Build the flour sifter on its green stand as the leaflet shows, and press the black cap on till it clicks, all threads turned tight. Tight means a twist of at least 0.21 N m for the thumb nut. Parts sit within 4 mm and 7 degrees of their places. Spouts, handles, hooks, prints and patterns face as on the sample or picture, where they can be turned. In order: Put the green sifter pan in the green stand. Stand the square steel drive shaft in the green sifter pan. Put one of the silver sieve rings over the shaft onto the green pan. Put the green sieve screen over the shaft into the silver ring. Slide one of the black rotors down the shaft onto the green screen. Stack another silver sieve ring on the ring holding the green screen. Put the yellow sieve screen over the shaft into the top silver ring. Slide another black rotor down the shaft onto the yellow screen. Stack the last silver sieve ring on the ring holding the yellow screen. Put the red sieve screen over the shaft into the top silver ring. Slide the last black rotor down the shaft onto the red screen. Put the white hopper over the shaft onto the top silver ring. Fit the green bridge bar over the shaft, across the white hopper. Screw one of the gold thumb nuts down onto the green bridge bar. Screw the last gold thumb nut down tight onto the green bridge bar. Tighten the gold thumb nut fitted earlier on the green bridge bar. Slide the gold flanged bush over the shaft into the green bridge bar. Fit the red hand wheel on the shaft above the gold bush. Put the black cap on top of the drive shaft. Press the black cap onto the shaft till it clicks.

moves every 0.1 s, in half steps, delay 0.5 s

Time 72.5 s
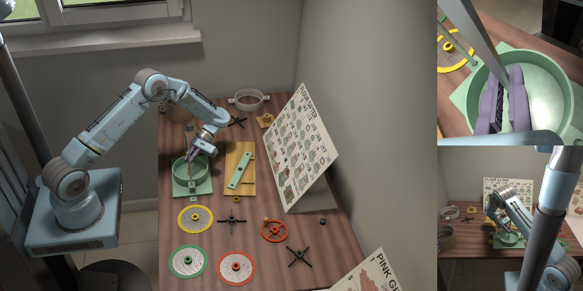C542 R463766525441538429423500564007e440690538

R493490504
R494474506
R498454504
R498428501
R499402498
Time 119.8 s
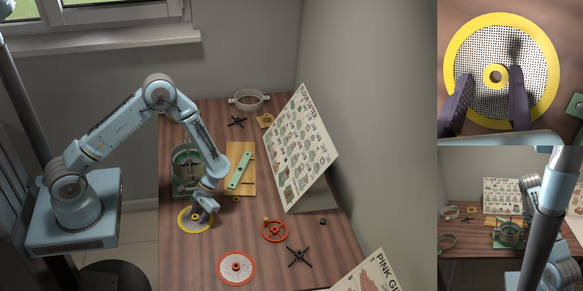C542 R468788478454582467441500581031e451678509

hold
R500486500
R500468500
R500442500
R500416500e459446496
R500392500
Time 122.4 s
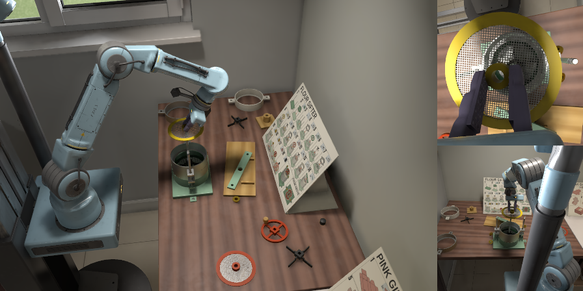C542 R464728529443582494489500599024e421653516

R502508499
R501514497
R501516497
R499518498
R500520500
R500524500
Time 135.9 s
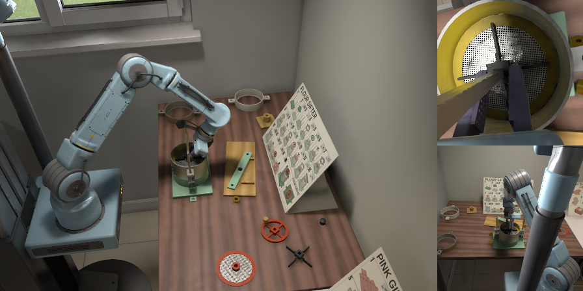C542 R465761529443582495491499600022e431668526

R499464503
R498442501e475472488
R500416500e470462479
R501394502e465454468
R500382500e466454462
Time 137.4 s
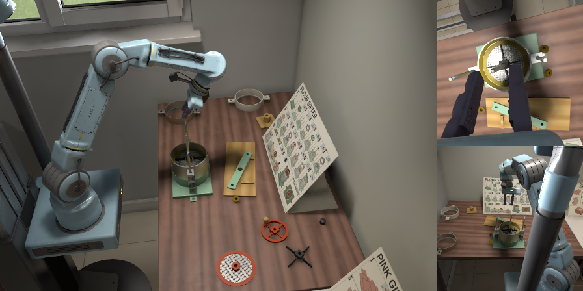C542 R462715540445584497495500600024e416652516

R479580592501508494500
R478584591500508493500
R480588590500508493500e487558568
R480588590501508494500e487566568
R480586587499508496500
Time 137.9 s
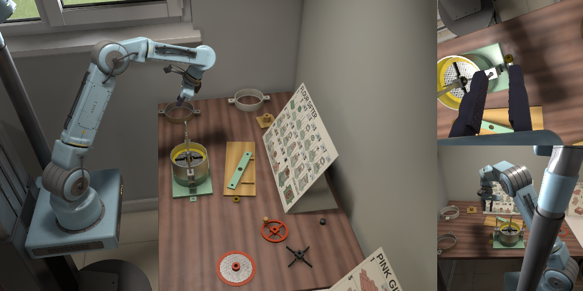C542 R456729569449586502503500600024e413661533

R482584586499508496500
R480584587501508494500
R482584579501506494500
R486576564499504496500
R492562543501504497500
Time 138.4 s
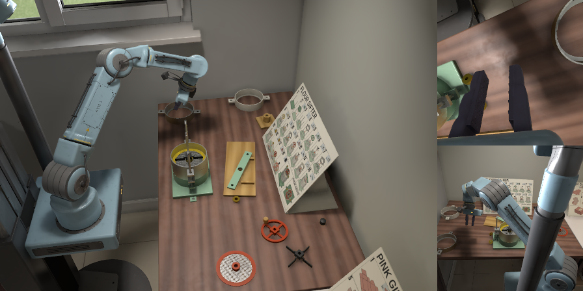C542 R450752594454589505510500600024e410677550

R497544521
R499526506
R502512499
hold
hold
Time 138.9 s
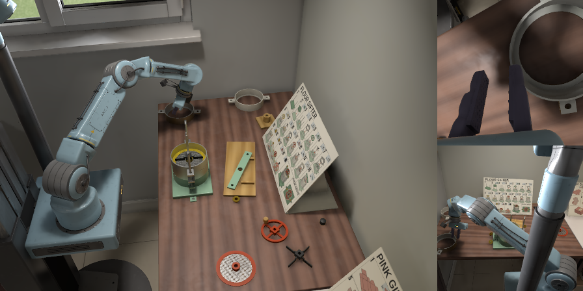C542 R446773613458590506515500599024e410696562

R502504496499496498500
R503512493499492498500
R502524492500490500500
R503532491500490500500
R503534493500492500500e500522507
R501530497
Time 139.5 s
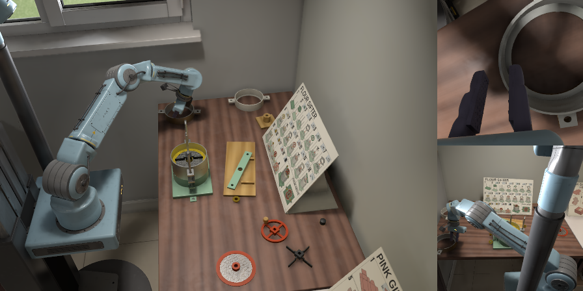C542 R446777614458590507515500599024e410698562

R498522497
R499514496
hold
hold
R500500500500500500476
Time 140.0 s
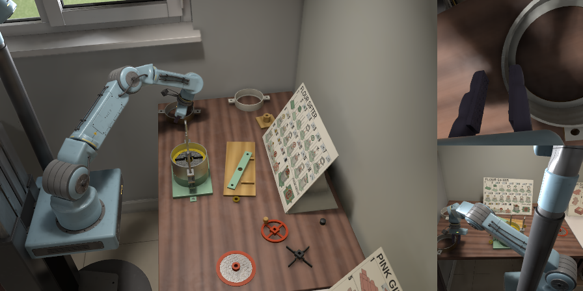C542 R446784612458591503507500600024e411703564

hold
hold
hold
hold
hold
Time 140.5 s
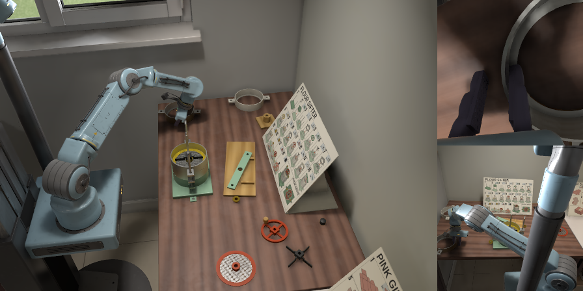C542 R446787611458591503507500600024e411704564

hold
hold
R500486500
R502468499
R503444491500494500500
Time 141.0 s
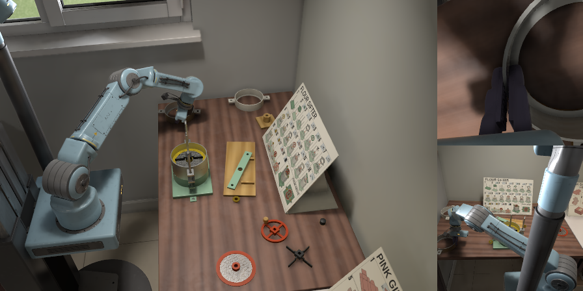C542 R446787611458591503507500600003e411704564

R509424477500488500500
R518410457503476501500
R523406437500464500500
R527406428500458500500
R529402424500456500500e508436457
R531404423498456501500e505442456
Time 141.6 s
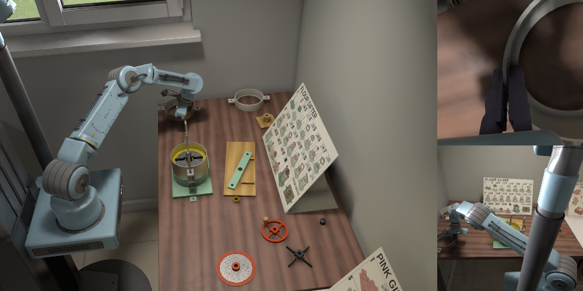C542 R447778610458591501504500600003e411696561

R531404423498454501500
R531406423500454500500
R533406419500452500500
R538418408500446500500
R543432401500442500500
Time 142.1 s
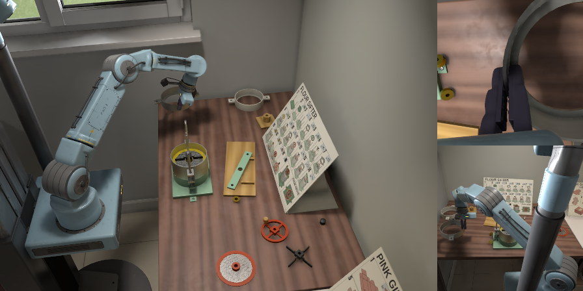C542 R454751591460591487469499595003e413678549

R545450392498436501500
R548470390498434501500e491456449
R551486388500434500500
R548496387500434500500
R544500400500440500500
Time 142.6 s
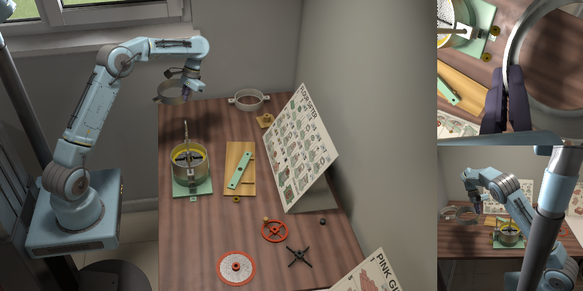C542 R463728568471591471429500570003e414662534

R538504416500448500500
R527522439500462500500
R517538463500476500500
R509540485500488500500
R502530496
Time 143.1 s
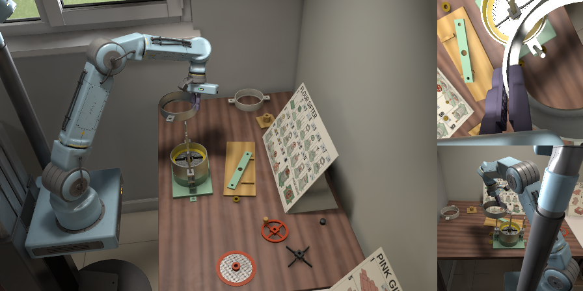C542 R475722538492591459401500517003e412651519

R500516500
R500506500500500500500
hold
hold
R500508500
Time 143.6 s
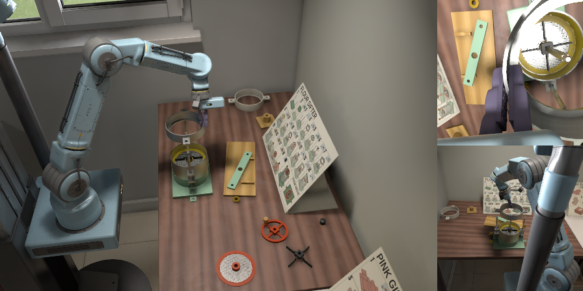C542 R481729526504591458400500491003e413650515

R500518500
R500524500
R499524498
R499516498
R500508500
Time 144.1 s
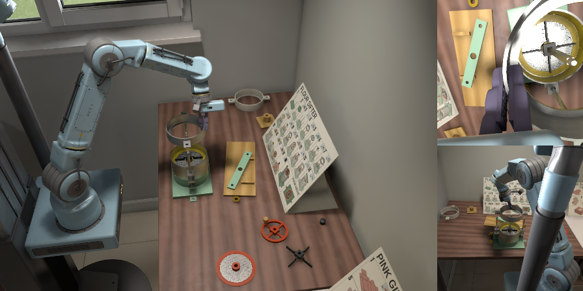C542 R481731526504591458400500491003e413650515

R500506500
R500506500
R500504500
R500502500
hold
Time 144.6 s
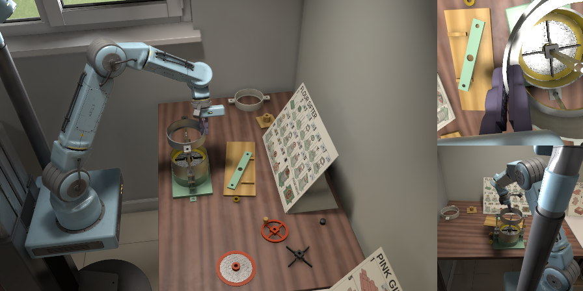C542 R481736526504591458400500491003e415651516

hold
R500512500
R500528500
R500542500
R500552500e514520522
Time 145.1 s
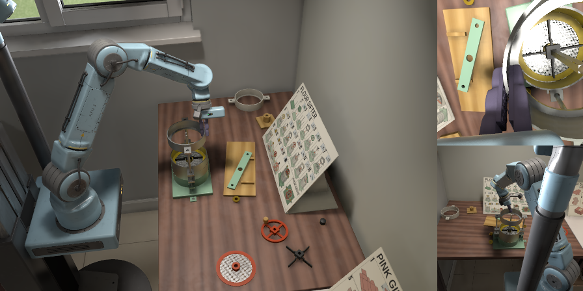C542 R481738526504591458400500491003e415652517

R500554500
R498552501
R500536500
R500522500
R500512500
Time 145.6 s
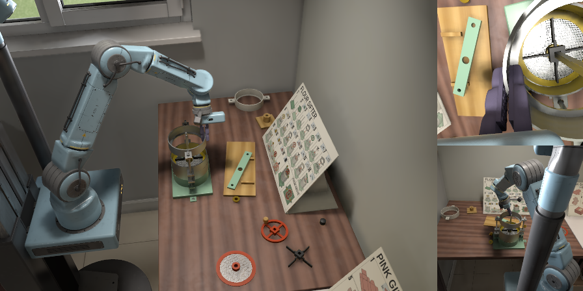C542 R481746526504591458400500491003e418655520

R500510500
hold
hold
R500502500500500500510
R500502500500500500507
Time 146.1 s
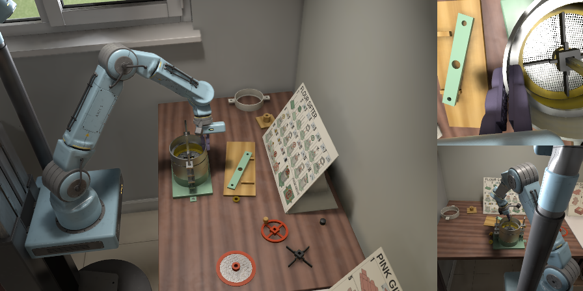C542 R481755526504591458400500491003e421658523

hold
hold
R500498500
R497490499
R494478499
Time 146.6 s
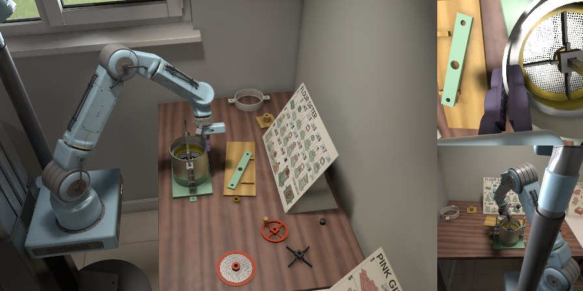C542 R481756526504591458400500491014e421659523

R496460498
R501448494498502501527
R506458477498508501500
R511476455497512499500
R514494426497518499500
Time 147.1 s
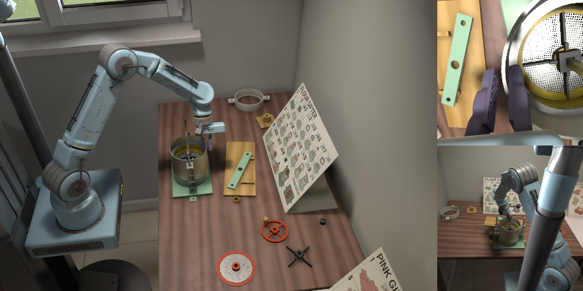C542 R481754526504591458400500491013e420657522

R519502404496524501500
R523510389494528502500
R523516385494528502500e535512477
R524524382493528500500
R525528384493528500500
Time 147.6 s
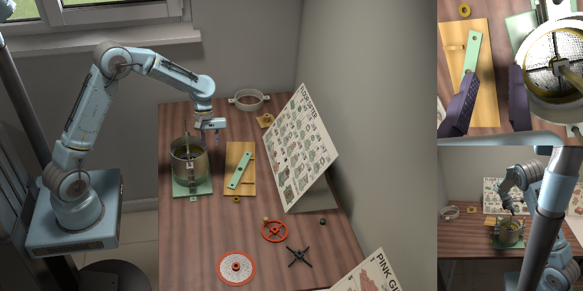C542 R482745516500590456400500500040e419654516

R524536387494528502500
R523540389496528501500
R522542390496528501500
R521544389495528503500
R522544390495526503500
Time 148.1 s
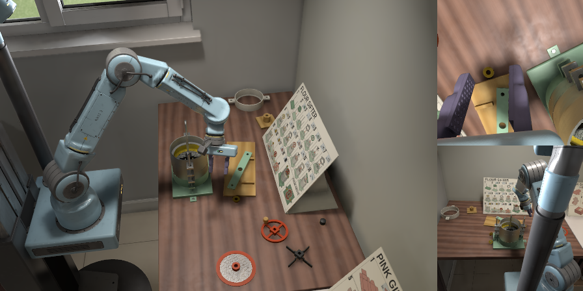C542 R489750485487587453404500527040e430657509

R523544392495526503500e562558455
R522544395495526503500
R520544399495526503500
R517542415496522501500
R514542436497516499500
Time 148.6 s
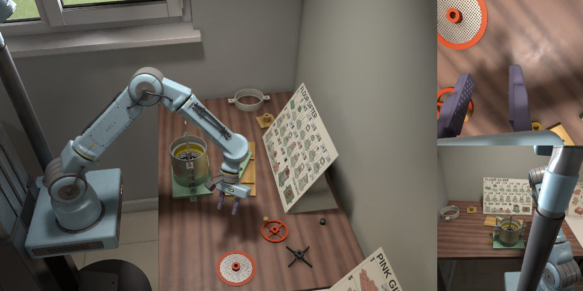C542 R495762454472585455414499551040e448669497

R509536466498508501500
R503528486
R501516497
R500506500
hold
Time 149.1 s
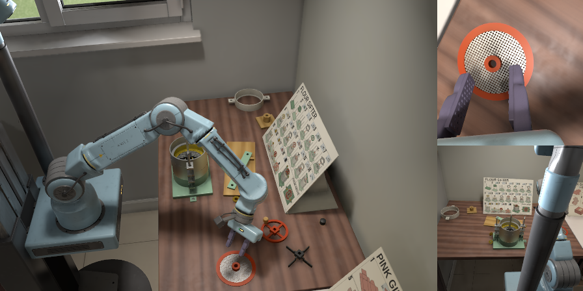C542 R500774429461582459427500569040e462686483

hold
hold
R500512500
R502526499
R502538499
R502538499
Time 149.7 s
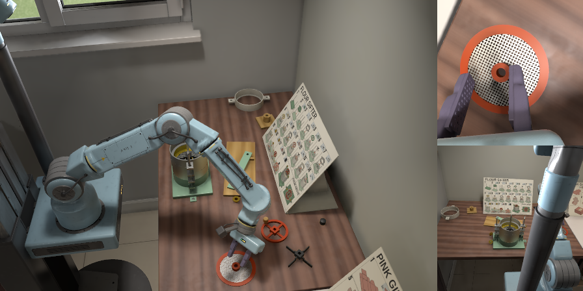C542 R500778427460582459428500570040e463689482

R502532499
R502522496
R501510497
hold
hold
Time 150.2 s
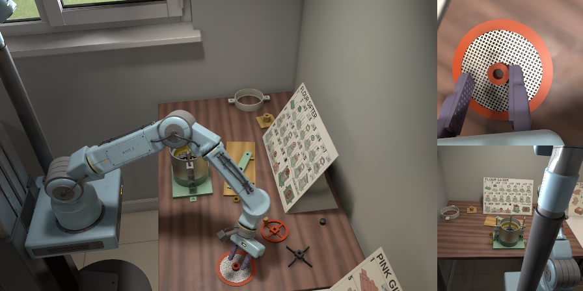C542 R500785427460582459428500569040e466693481

R500500500500500500460
hold
hold
hold
hold
hold
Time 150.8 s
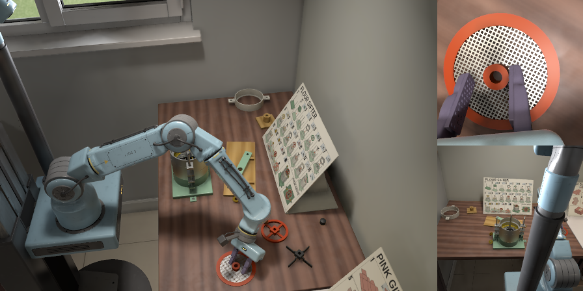C542 R501788427460582459428500569040e466696480

hold
hold
R500486500
R501468502
R498442508500502500500
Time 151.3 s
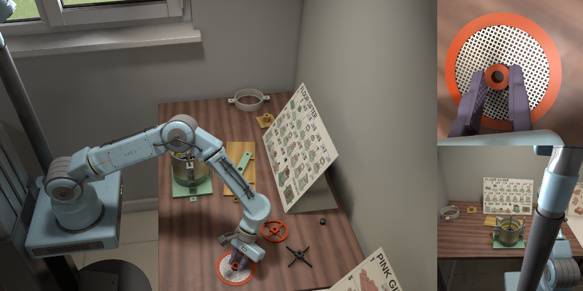C542 R501788427460582459428500569024e466696480

R492420517500504500500
R485402536500506500500e462434530
R482394552500508500500e454430539
R478390562500508500500
R477392560501508502500
R475392561499510503500
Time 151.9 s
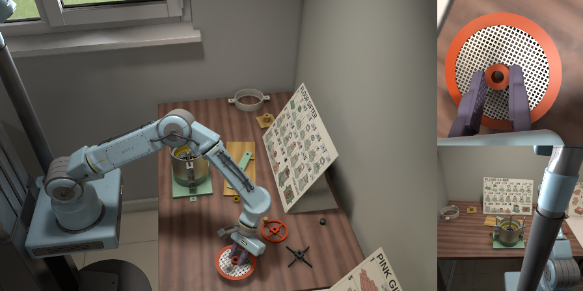C542 R500776429460582460429500571024e463687482

R476394566498510501500
R474404574500512500500
R469414585501514502500
R465432597501514502500
R463450608501516502500e453474542
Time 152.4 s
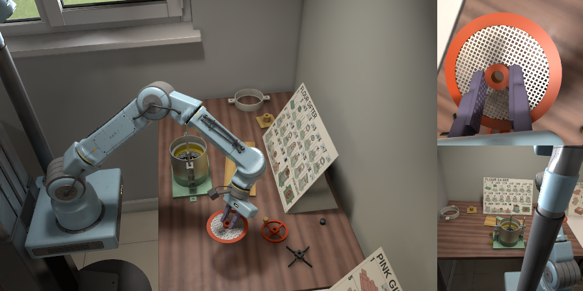C542 R494746445457582463435500576024e449668491

R458468615499516503500
R458486618498516501500
R457494621500518500500
R455500622501520502500
R457502621501518502500
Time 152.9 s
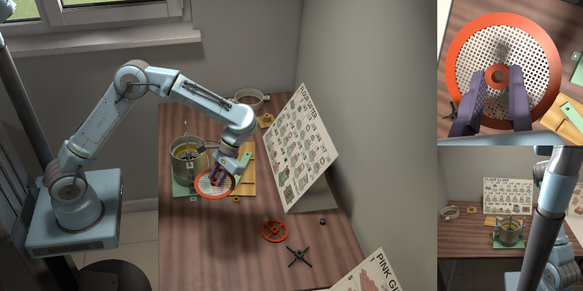C542 R485725469453582469445500584024e434657500

R456502619500518500500e468500542
R456500617500518500500e469502544
R461502609500516500500e476504540
R470510586501512502500e483506533
R480520561501508502500
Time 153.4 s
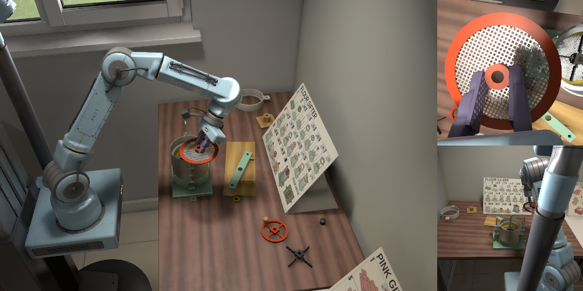C542 R473723502448582477460500591024e424654510

R490528533500506500500
R497528509
R498518501
hold
hold
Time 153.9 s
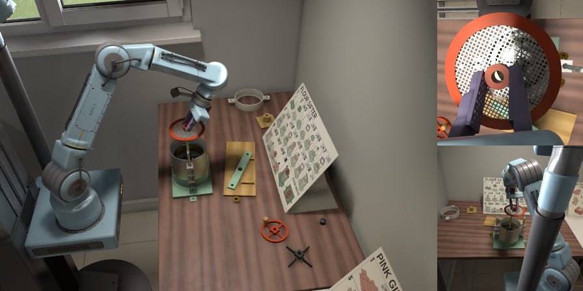C542 R464725528445582484472500596024e418655520

hold
R502506499
R502514499503498501500
R501518497
R499518498
R500518500
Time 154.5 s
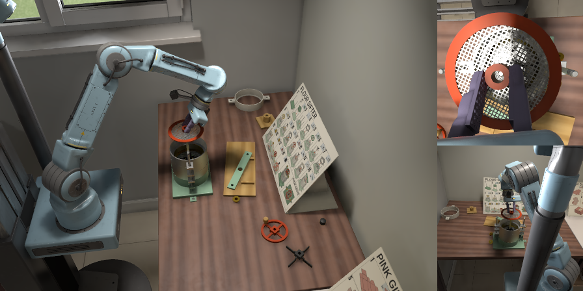C542 R463729529445582485473500596024e418656522

R500522500
R500538500
R500554500
R501566502
R500568500e516532528
